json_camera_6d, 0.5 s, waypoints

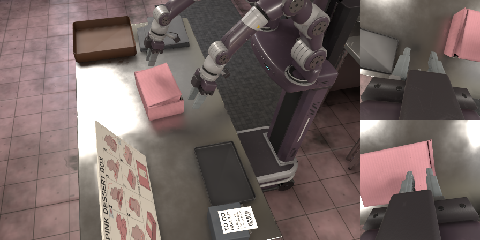R -132 -265 1453, -28 69 67, -32 -73 61, 27. L 54 -71 1234, -36 69 62, -32 -72 61, 40. Base. Camera 1086, 1 -65 -76
{"right": {"position": [-0.132, -0.265, 1.453], "rotation": [-0.906, 0.046, -0.421, -0.320, -0.726, 0.608], "gripper": 0.027}, "left": {"position": [0.054, -0.071, 1.234], "rotation": [-0.874, -0.022, -0.485, -0.322, -0.721, 0.614], "gripper": 0.040}, "base": [0.000, 0.000, 0.000]}

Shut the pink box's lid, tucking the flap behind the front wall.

{"right": {"position": [-0.067, -0.199, 1.441], "rotation": [-0.902, 0.041, -0.430, -0.322, -0.727, 0.606], "gripper": 0.027}, "left": {"position": [0.054, -0.071, 1.233], "rotation": [-0.874, -0.023, -0.485, -0.322, -0.721, 0.614], "gripper": 0.040}, "base": [0.000, 0.000, 0.000]}
